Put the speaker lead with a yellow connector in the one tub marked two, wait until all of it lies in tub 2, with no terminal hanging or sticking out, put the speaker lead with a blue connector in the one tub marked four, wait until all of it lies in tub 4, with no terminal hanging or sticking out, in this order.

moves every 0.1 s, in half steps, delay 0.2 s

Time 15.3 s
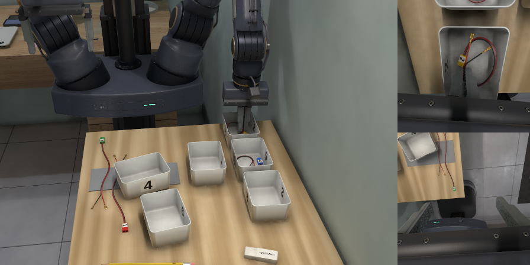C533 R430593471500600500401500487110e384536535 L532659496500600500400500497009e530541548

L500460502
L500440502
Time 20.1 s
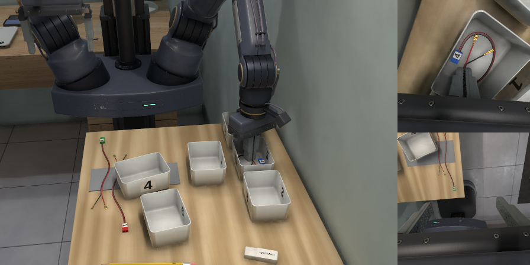C533 R430593471500600500401500487110e384535535 L534662468500600500416500445003e527551526

L498448502500498500500
L498426502500494500500
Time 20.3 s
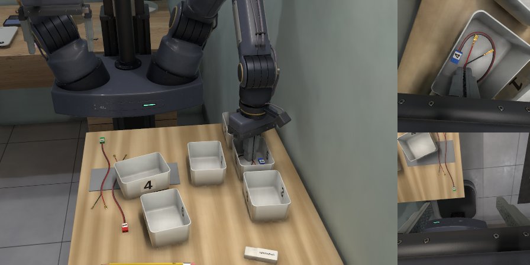C533 R430593471500600500401500487110e384535535 L534662468500600500416500445003e527551526

L498414500500490500500
L498402496500482500500
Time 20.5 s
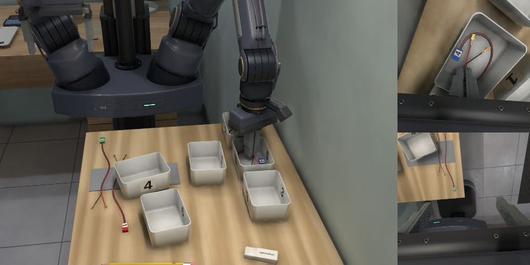C533 R430593471500600500401500487110e384536535 L534657468500600500417500445003e527549529

L500398494500472500500
L499396492500468500500
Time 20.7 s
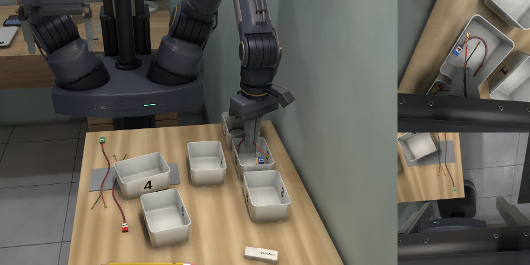C533 R430593471500600500401500487110e384535535 L534647468500600500419500442003e526546533

L497392492500468500500
L497394492500468500500
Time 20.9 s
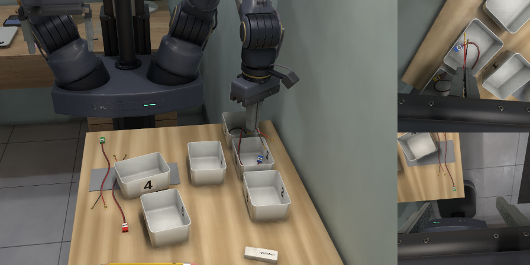C533 R430593471500600500401500487110e384535535 L534636467500600500425500434003e524543537

L495398492500468500500
L481402487500464500500
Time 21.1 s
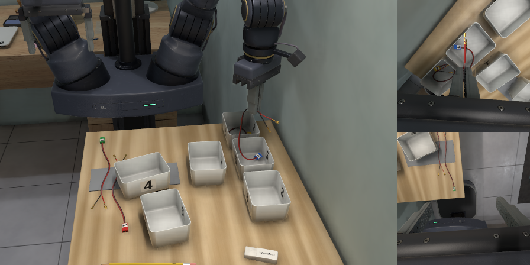C533 R430593471500600500401500487110e384536535 L534624466500600500434500425003e523541540

L461412482502460500500
L432444476502462500500
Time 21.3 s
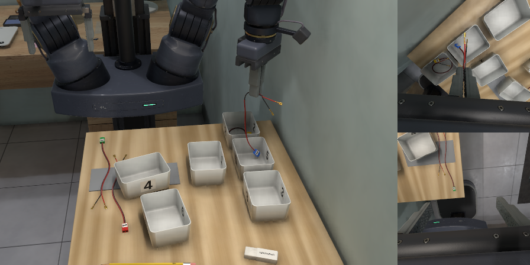C533 R430593471500600500401500487110e384535535 L534613465500600500444499417003e522540542

L410476470500462500500
L400494468500464498500
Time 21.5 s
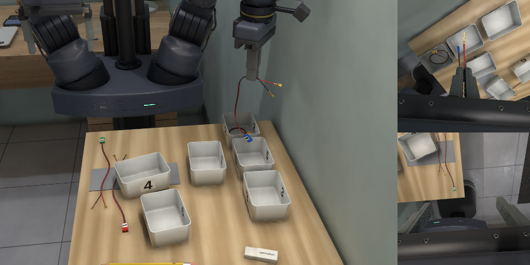C533 R430593471500600500401500487110e384535535 L530603463500600500457500410003e519540541

L398500469500466498500
L400500470500466500500
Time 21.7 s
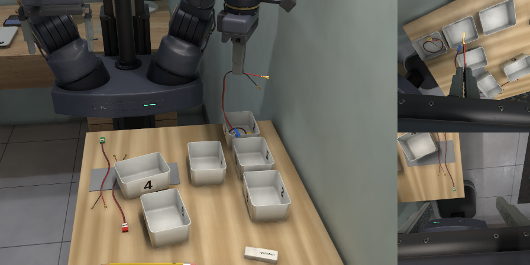C533 R430593471500600500401500487110e384536535 L521600460500600500470500405003e515540538

L400500470500466502500
L398502471498466500500
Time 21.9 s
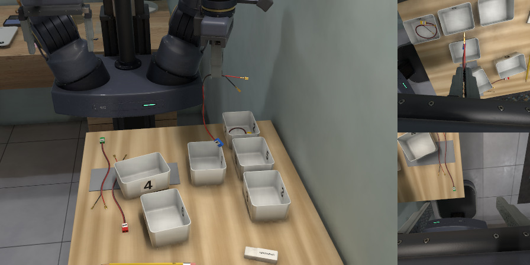C533 R430593471500600500401500487110e384536535 L509600456501600500483500401003e510541534

L398502471498466500500
L406500472500468500500
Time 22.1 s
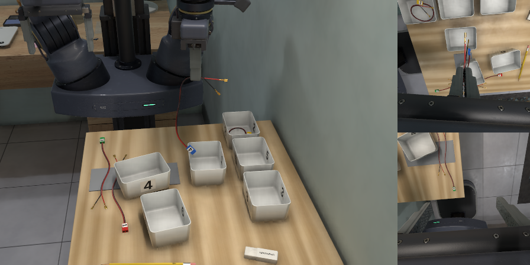C533 R430593471500600500401500487110e384535535 L499600453500600501496501400003e505543531

L414500473500472502500
L435500480498478502500
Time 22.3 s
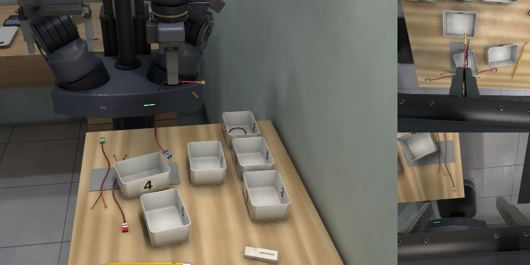C533 R430593471500600500401500487110e384535535 L487600449501600500509500400003e498545527

L457500489498484500500
L482500497
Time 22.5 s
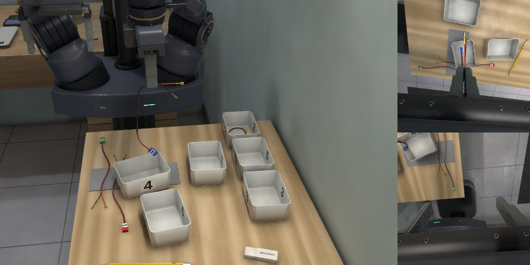C533 R430593471500600500401500487110e384535535 L477601446500600501520501402003e492548522

L494498500
hold
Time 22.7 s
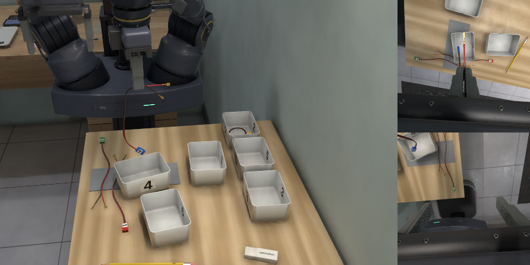C533 R430593471500600500401500487110e384535535 L472601444500600500527500404003e489550521

hold
hold
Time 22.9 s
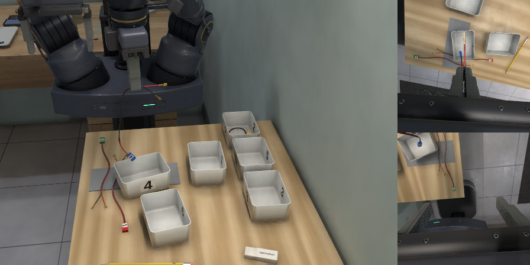C533 R430593471500600500401500487110e384535535 L471601444501600500527500404003e489550520

hold
L502498502
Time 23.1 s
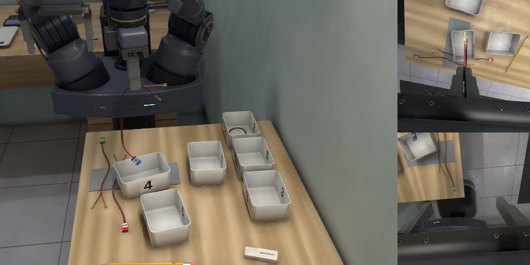C533 R430593471500600500401500487110e384535535 L471601444500600500527500404003e489550520

L504498502
hold
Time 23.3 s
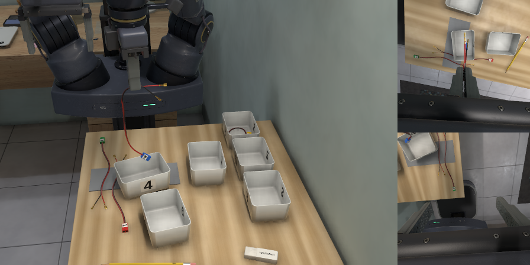C533 R430593471500600500401500487110e384535535 L471601444500600500527500404003e489550520

hold
hold
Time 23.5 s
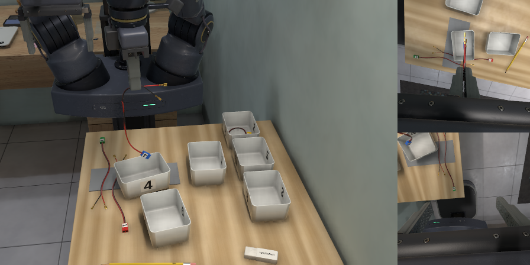C533 R430593471500600500401500487110e384535535 L472601444500600500527500404003e489550520

hold
hold
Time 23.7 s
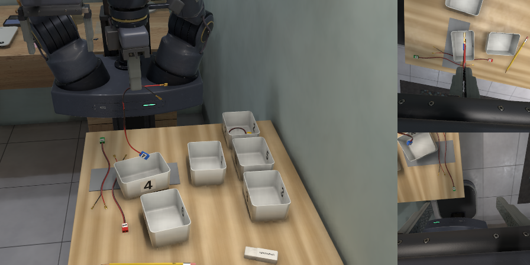C533 R430593471500600500401500487110e384535535 L472601444500600500527500404003e489550520

L500504502
L498526500500502500500
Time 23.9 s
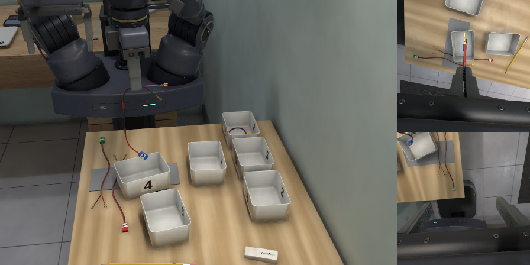C533 R430593471500600500401500487110e384535535 L472601444500600500527500404003e489550520

L496548498500504500500
L494562498500514500500
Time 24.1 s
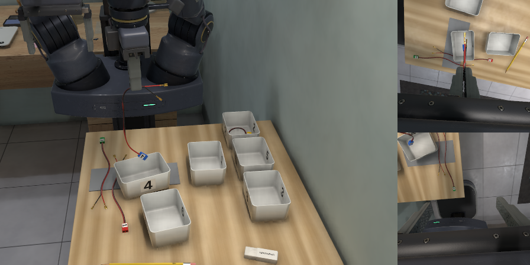C533 R430593471500600500401500487110e384535535 L472601444500600500527500404003e489550520

L496568498500526500500
L500556498500544500500
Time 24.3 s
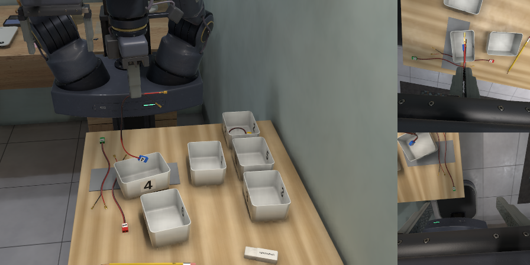C533 R430593471500600500401500487110e384535535 L471606444500600500526500403003e489550520

L500544500500564500500
L500538500500572502500
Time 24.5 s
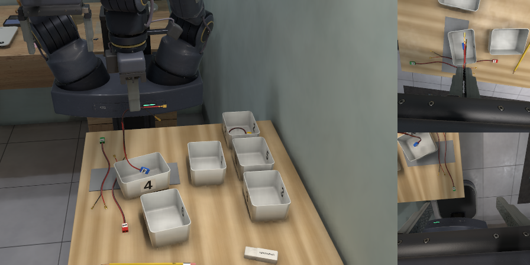C533 R430593471500600500401500487110e384535535 L470614443500600500517500401003e489551519

L502536500500572502500
L504534500498572500500
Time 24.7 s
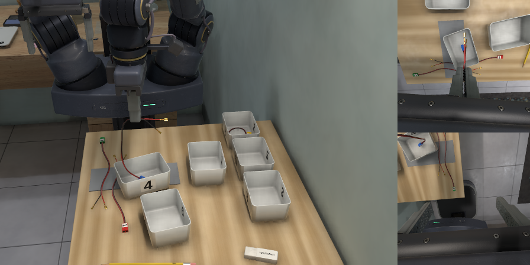C533 R430593471500600500401500487110e384535535 L470619443501600500493500400003e490552518

L504534500498572500500
L504530502500572500500
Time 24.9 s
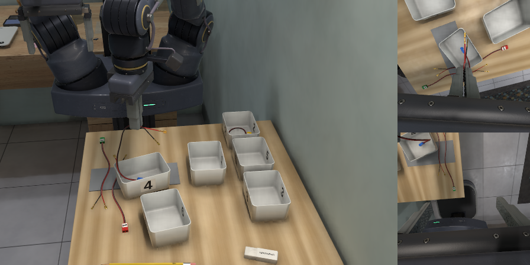C533 R430593471500600500401500487110e384535535 L471623443500600501466501406003e492553517

L506528502500572500500
L506526502500572500500
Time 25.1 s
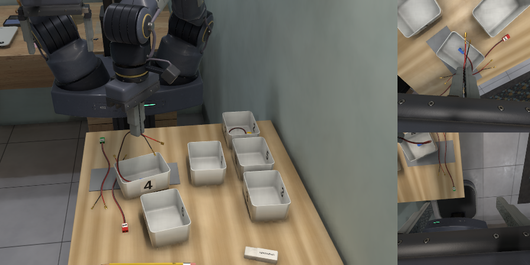C533 R430593471500600500401500487110e384535535 L471627442500600500442500419003e494553516

L508526501500572500500
L506524502500574500500
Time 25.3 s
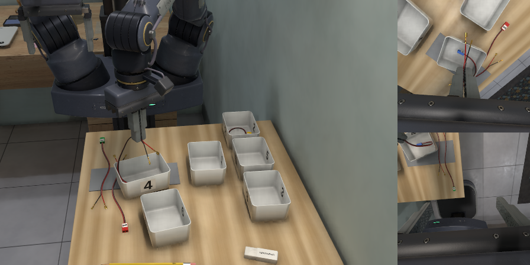C533 R430593471500600500401500487110e384535535 L471631442500600500422500438003e496554515

L506522504500572500500
L506522504500572500500
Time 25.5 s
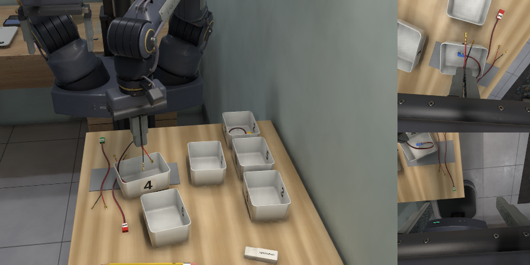C533 R430593471500600500401500487110e384535535 L472634442500600500407500462003e498555514

L506522504500572500500
L508524503500572500500
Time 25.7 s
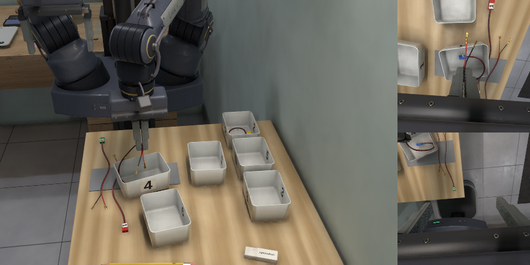C533 R430593471500600500401500487110e384535535 L473636442500600500401500489003e500556513

L508524503500572500500
L506526504500572500500
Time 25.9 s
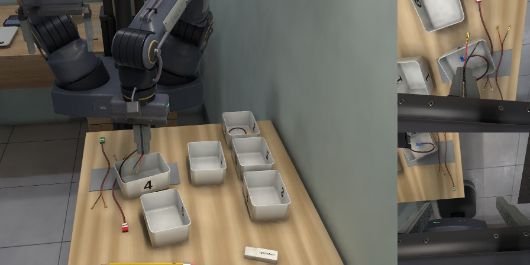C533 R430593471500600500401500487110e384535535 L474639442500600500401500516003e502557512

L506528506500570500500
L506530506500568500500
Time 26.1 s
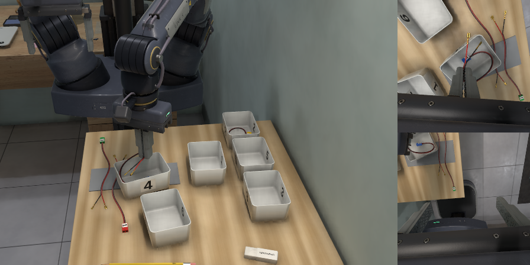C533 R430593471500600500401500487110e384535535 L475642442500600500410500543003e504559511

L506532504500560500500
L504538506500550500500
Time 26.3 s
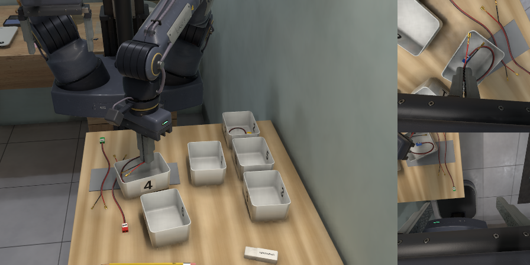C533 R430593471500600500401500487110e384535535 L475645443500600500424500565003e506560510

L504544506500542500500
L504540504500534500500
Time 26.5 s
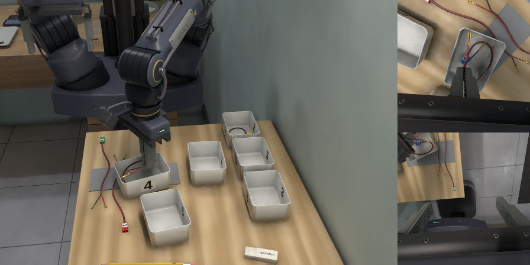C533 R430593471500600500401500487110e384535535 L476649443500600500442500581003e508562509

L502534504500526502500
L500518504498516502500
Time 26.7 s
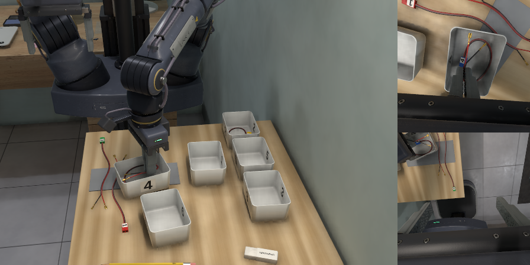C533 R430593471500600500401500487110e384535535 L476654444500600500456500590003e509564508

hold
L500498502
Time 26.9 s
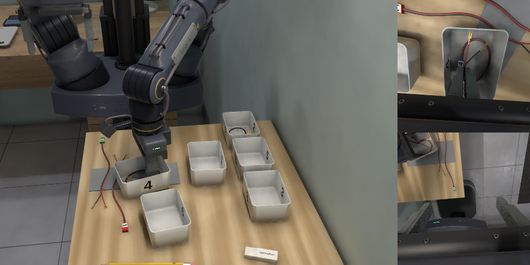C533 R430593471500600500401500487110e384535535 L477658444500600500466499594003e510566506

hold
hold
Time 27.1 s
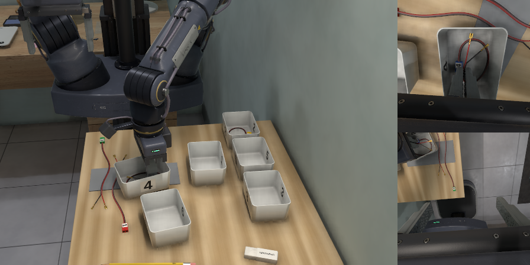C533 R430593471500600500401500487110e384535535 L477659444499600500468500595003e510566506

hold
L500498502500500500510
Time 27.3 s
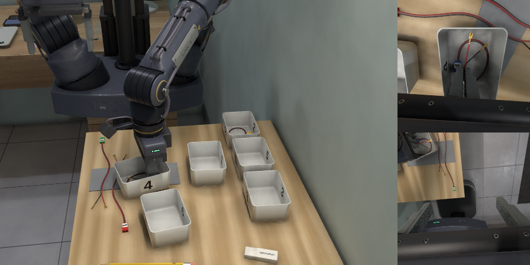C533 R430593471500600500401500487110e384535535 L477659444499600500468500595003e510566506

hold
hold
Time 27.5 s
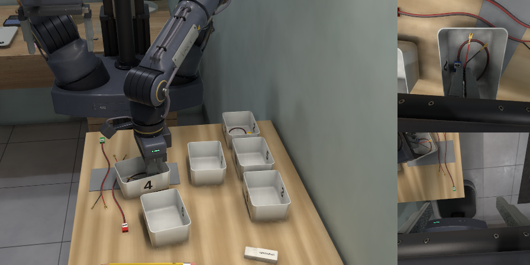C533 R430593471500600500401500487110e384535535 L477659444499600500468500595003e510566506

hold
hold
